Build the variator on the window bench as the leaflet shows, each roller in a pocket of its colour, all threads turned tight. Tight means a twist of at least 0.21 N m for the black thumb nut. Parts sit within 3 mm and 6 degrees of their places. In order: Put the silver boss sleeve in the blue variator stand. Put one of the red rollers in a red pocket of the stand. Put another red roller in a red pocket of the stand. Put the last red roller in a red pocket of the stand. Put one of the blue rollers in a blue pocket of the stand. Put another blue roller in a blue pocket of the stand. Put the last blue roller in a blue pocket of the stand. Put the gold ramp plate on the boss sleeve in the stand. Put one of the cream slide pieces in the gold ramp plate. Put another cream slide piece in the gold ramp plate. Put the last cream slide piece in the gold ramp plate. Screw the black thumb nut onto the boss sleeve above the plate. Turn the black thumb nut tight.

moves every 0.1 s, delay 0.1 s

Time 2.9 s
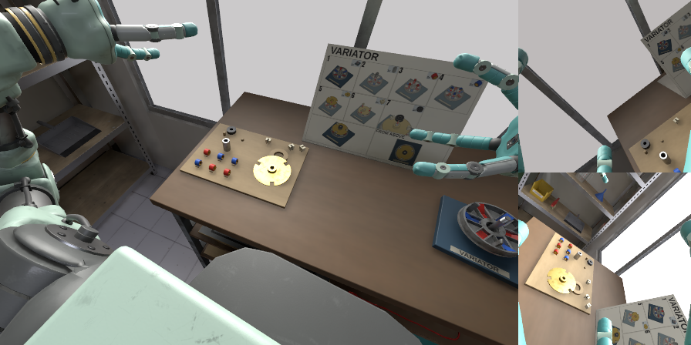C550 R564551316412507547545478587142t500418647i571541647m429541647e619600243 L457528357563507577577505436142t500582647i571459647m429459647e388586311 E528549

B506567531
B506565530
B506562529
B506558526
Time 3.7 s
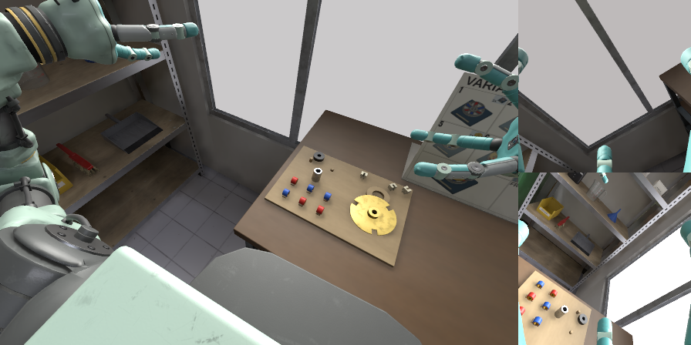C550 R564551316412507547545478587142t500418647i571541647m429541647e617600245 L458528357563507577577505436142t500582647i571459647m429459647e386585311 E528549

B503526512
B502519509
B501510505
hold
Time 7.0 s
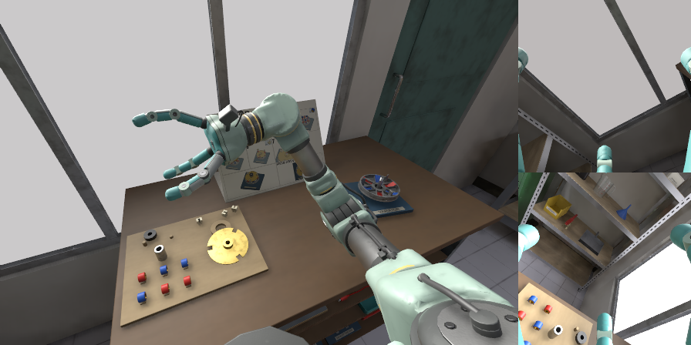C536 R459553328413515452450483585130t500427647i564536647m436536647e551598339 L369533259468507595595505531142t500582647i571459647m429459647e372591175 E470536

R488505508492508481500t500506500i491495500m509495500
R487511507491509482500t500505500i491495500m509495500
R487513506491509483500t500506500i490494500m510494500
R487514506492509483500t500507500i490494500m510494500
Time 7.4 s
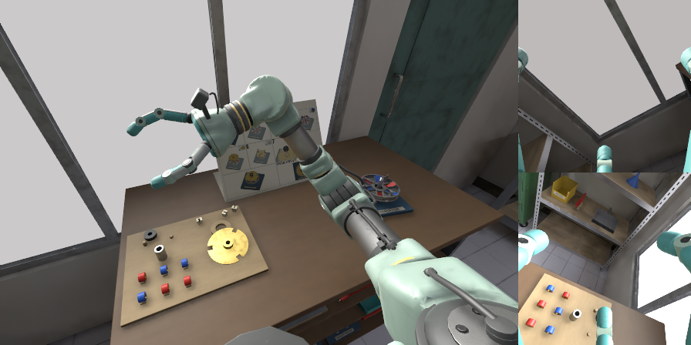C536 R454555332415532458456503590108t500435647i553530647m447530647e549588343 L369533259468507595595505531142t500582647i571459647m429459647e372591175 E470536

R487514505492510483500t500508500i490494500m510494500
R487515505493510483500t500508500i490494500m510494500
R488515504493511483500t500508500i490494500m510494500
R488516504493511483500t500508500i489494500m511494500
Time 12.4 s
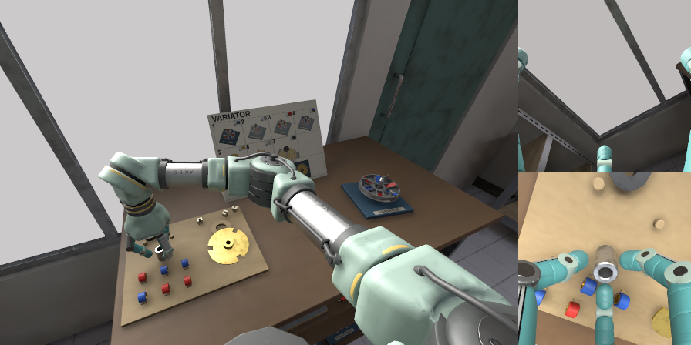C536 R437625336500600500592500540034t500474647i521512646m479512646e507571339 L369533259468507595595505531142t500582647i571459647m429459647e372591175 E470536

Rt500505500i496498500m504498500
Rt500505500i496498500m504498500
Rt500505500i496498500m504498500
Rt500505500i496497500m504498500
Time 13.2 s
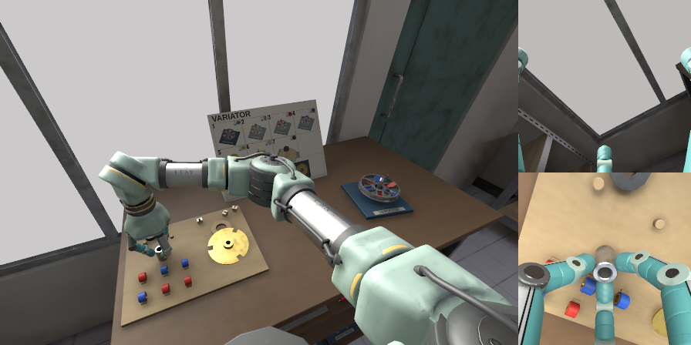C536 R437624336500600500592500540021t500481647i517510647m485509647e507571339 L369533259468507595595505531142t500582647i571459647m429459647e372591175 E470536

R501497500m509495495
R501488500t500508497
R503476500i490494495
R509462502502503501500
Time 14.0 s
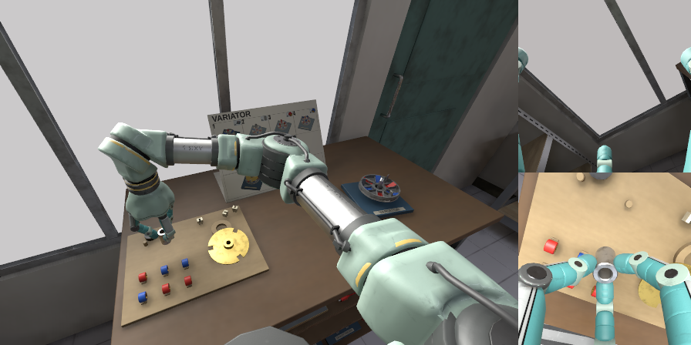C536 R444608339497600505595501531018t500483647i515509647m486508646e513561343 L370534259468507595595505531142t500582647i571459647m429459647e372591175 E470536

R561477519510523510500
R565484521510525511500i486491492
R566487521509525511500
R567490521507525511500
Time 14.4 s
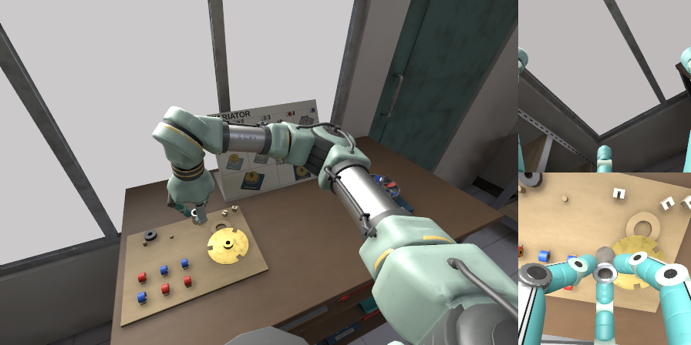C536 R464600346488597520599512503018t500483646i515509647m486508646e535559348 L369533259468507595595505531142t500582647i571459647m429459647e372591175 E470536

R568491521506525510500
R568492522504526508500
R568492522503526507500
R567492522502526506500
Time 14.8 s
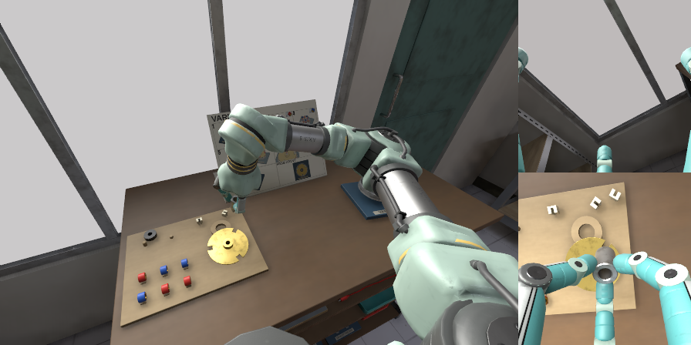C536 R485598354484594531594524477018t500483646i515509646m486508646e561561348 L369533259468507595595505531142t500582647i571459647m429459647e372591175 E470536

R567493522502525506500
R567493522501526505500
R567494522500526504500
R566493522499526504500
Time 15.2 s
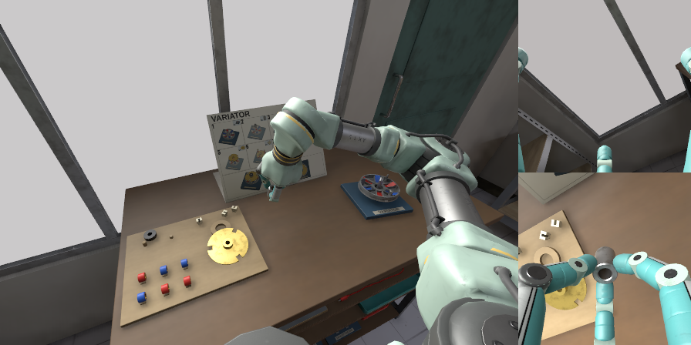C536 R512595363488592538578532446018t500483646i515509646m486508646e584561341 L369533259468507595595505531142t500582647i571459647m429459647e372591175 E470536

R566494523499525504500
R566494523498525504500
R567495523497526504500
R567495522496526505500
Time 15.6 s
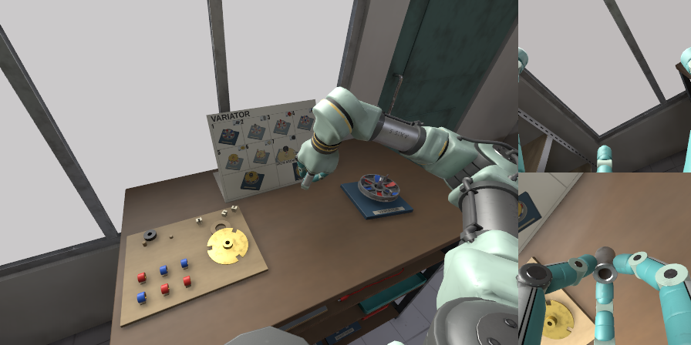C536 R533594371495592539558534426018t500483646i515509646m486508646e601559330 L369533259468507595595505531142t500582647i571459647m429459647e372591175 E470536

R567495522495526505500
R567495523493525506500
R566496523491526506500
R566497523489526506500
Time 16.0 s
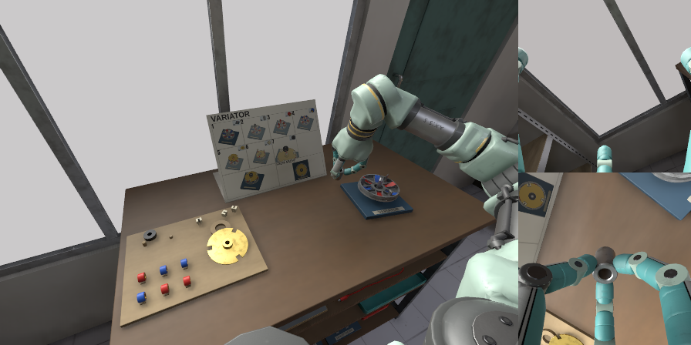C536 R560592381500595531525530408018t500483646i515509646m486508646e611557321 L369533259468507595595505531142t500582647i571459647m429459647e371591175 E470536

R565498523488525505500
R563499523487524505500
R560500522486524504500
R556502520487523503500
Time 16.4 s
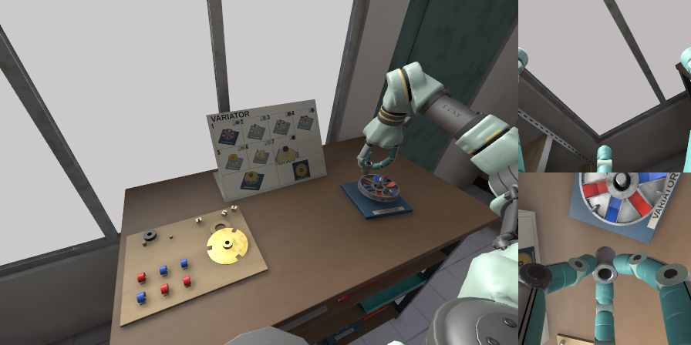C536 R583592389501599516493516401018t500483646i515509646m486508646e612556319 L369533259468507595595505531142t500582647i571459647m429459647e371591175 E470536

R549504517488520502500e478491521 Le500500499
R535509511492514500500e483491515
R521511506496508499500
R509509502
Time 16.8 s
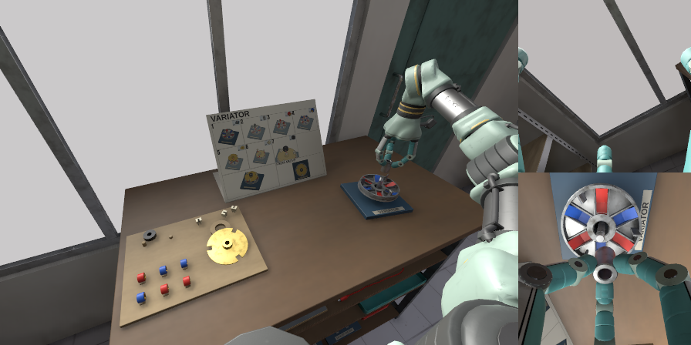C536 R599594394500600502472502404018t500483646i515509646m486508646e606554326 L369533259468507595595505531142t500582647i571459647m429459647e371591175 E470536

R503503500500501499500
R500499499
hold
hold
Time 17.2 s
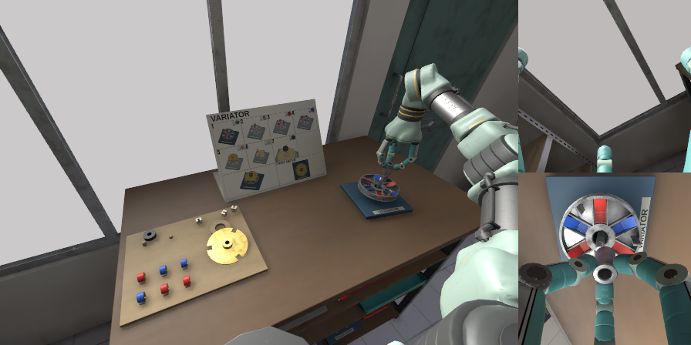C536 R601597395501600501469501405018t500483646i515509646m486508646e605554326 L369533259468507595595505531142t500582647i571459647m429459647e371591175 E470536

hold
hold
R498498498
hold
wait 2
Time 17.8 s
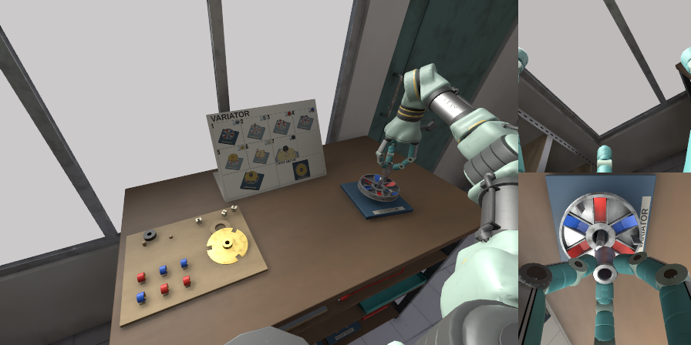C536 R601597395501600501469501405018t500483646i515509646m486508646e605554326 L369533259468507595595505531142t500582647i571459647m429459647e371591175 E470536

R498503501
R497508503501500499500
R497511503
R498511502
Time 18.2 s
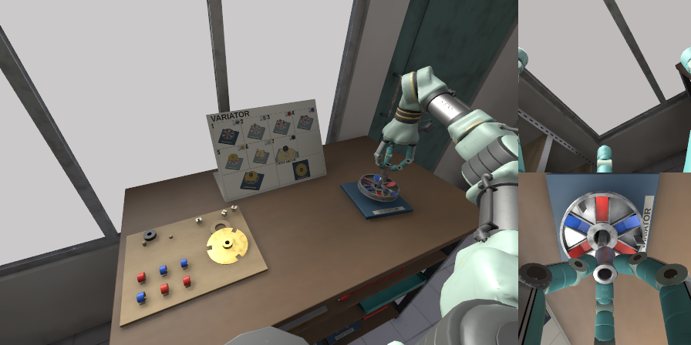C536 R600599396502600501469502405018t500483646i515509646m486508646e605555327 L369533259468507595595505531142t500582647i571459647m429459647e371591175 E470536

R499512500
R499515499
R500519498
R500522498
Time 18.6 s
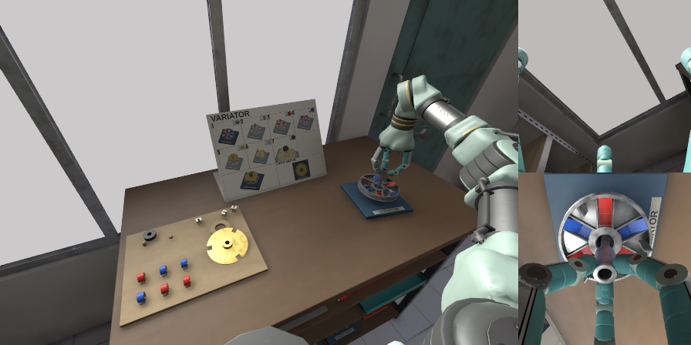C536 R600605397502600501469502405018t500483646i515509646m486508646e605557327 L369533259468507595595505531142t500582647i571459647m429459647e371591175 E470536

R500523498
R499523498
R499521498
R499517498
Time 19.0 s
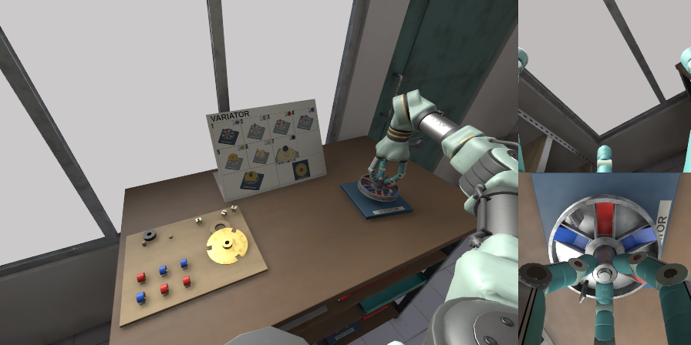C536 R600614397502600501469502405018t500483647i515509646m486508646e606560326 L369533259468507595595505531142t500582647i571459647m429459647e371591175 E470536

R499509498
hold
hold
R499498498
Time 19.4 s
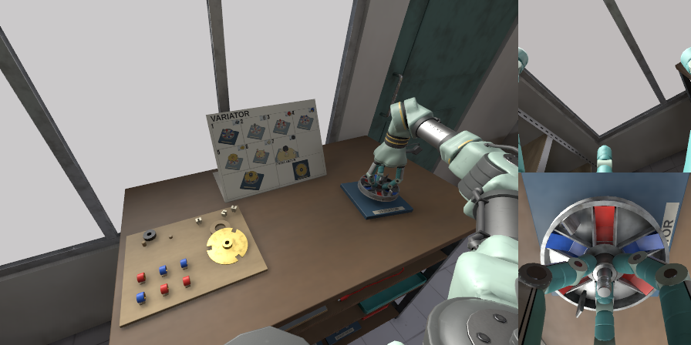C536 R600618397502600502469502405018t500483647i515508646m486508646e606562326 L369533259468507595595505531142t500582647i571459647m429459647e371591175 E470536

hold
Rt500509496i489494494m508494495
Rt500503499i496498499m503498499
R499497498t500499500i501500500m499500500
R499496498t500498500i502501500m498501500
R500494499t500497500i502502500m497502500
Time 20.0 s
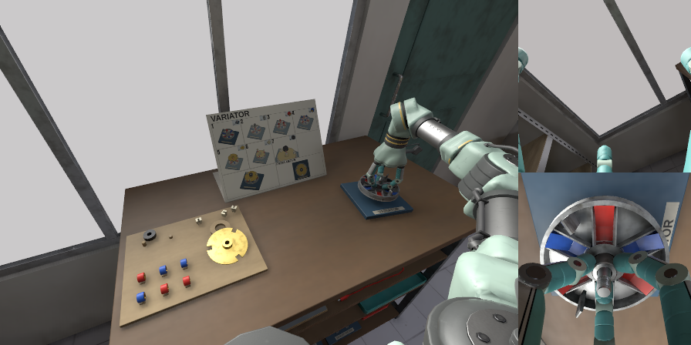C536 R600618397502600502469502405020t500481647i517509647m485508646e606562326 L369533259468507595595505531142t500582647i571459647m429459647e371591175 E470536

R500486499i502502500m497502500
R499476498t500498499
R491466494503499500500m498501500
R480462489505497499500
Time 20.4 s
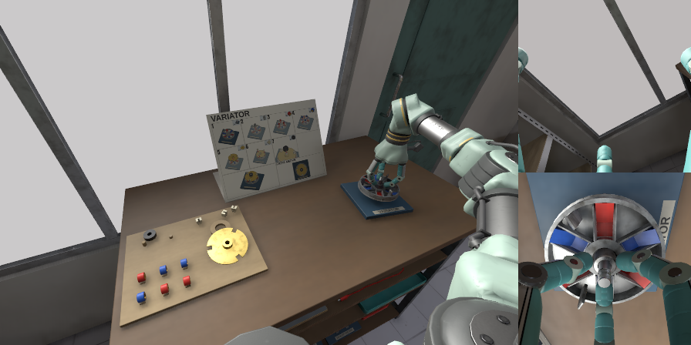C536 R600614397502600502469502405026t500478647i519511647m482510646e606560326 L369533259468507595595505531142t500582647i571459647m429459647e371591175 E470536

R463468482508496499500m499501500
R449478476511494499500
R439488471513493500500
R435494468514492500500
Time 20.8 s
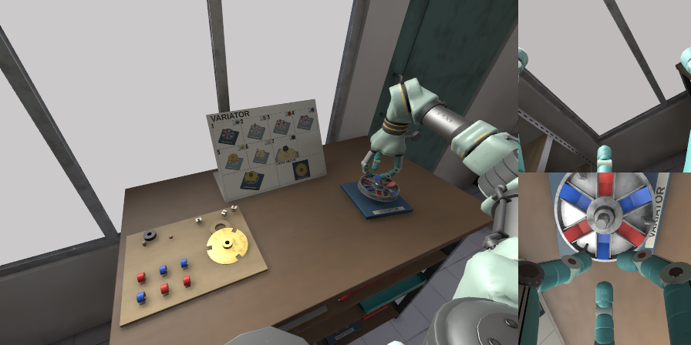C536 R589603392503599511473511404028t500478646i519511647m481511646e611558321 L369533259468507595595505531142t500582647i571459647m429459647e371591175 E470536

R432497467514492500500
R431499468513492500500
R431500468510492501500
R432501469508492501500
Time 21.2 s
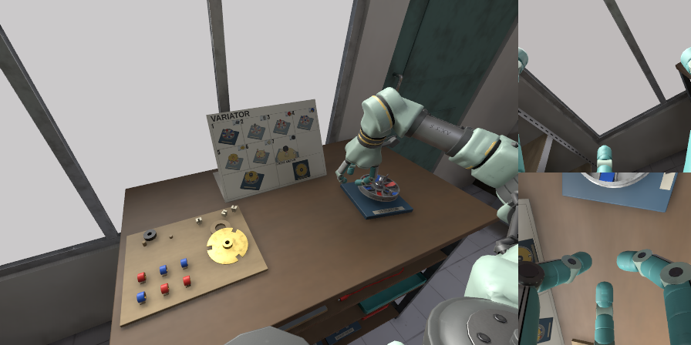C536 R568601383502596527482526405028t500478646i519511647m481511646e614558318 L369533259468507595595505531142t500582647i571459647m429459647e371591175 E470536

R432501469506492502500
R433501469504492502500
R433501469503491503500
R433502469501491503500
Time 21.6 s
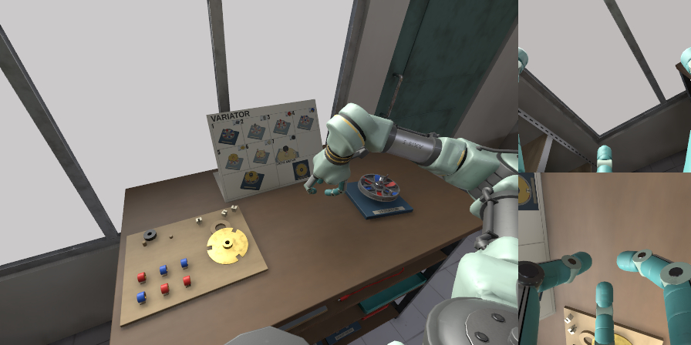C536 R540602371497593537492536407028t500478646i519511647m481511646e607561325 L369533259468507595595505531142t500582647i571459647m429459647e371591175 E470536

R433503469500491504500
R433503469499491504500
R433503470499491504500
R433503470499491504500e441505527
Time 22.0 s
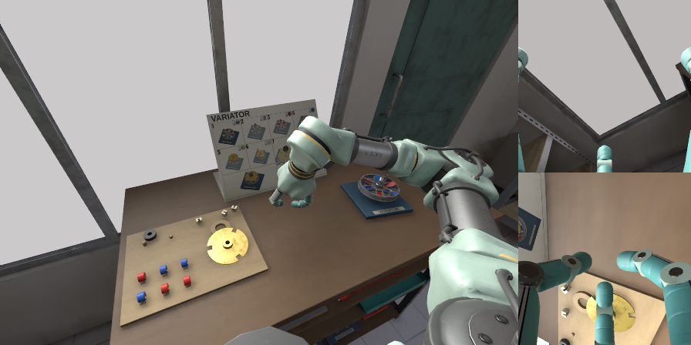C536 R516603359489592537500537407028t500478646i519511647m481511646e590565337 L369533259468507595595505531142t500582647i571459647m429459647e371591175 E470536

R433504470499492503500e436497524
R433504470500492503500e436490521
R433505470501492501500e430484517
R434506469502492500500e429485513
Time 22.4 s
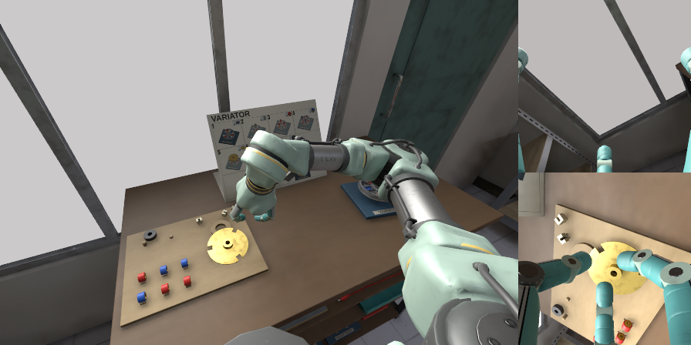C536 R491605349482592535509537407028t500478646i519511647m481511646e568565346 L369533259468507595595505531142t500582647i571459647m429459647e372591175 E470536

R433505469502492499500e423481507
R434507469502493499500e423480501
R434507470503493497500e421475494
R436507471504493496500e421479487
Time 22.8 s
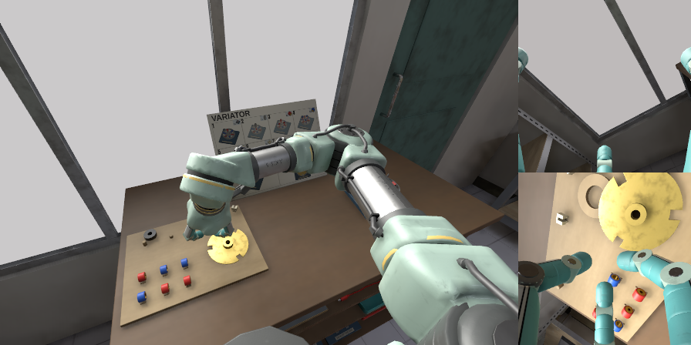C536 R467608338480592535518538409028t500478646i519511647m481511646e540558349 L369533259468507595595505531142t500582647i571459647m429459647e372590175 E470536

R439509472504494496500e424484481
R442512473504494496500e430491477
R447515476504495496500e438497475
R454519479503495496500e447502475
